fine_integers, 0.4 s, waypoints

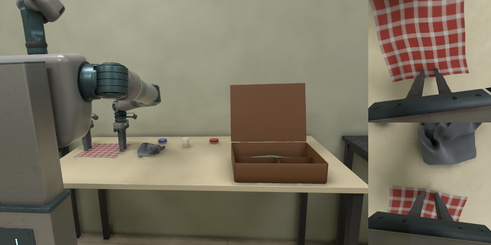R 713 -14 14, 0 2 -100, -100 4 0, 33. L 722 214 14, 0 -2 -100, -100 4 0, 32. Base. Camera -837 -601 535, 97 13 -23, 12 -99 -4
71262,-1409,1416,-21712,22558,228,3252,72211,21390,1365,21656,-22574,149,3250,0,0,0

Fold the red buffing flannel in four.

71304,-1430,1068,-21727,22533,218,2751,72147,21436,950,21646,-22562,148,2750,6,0,-1
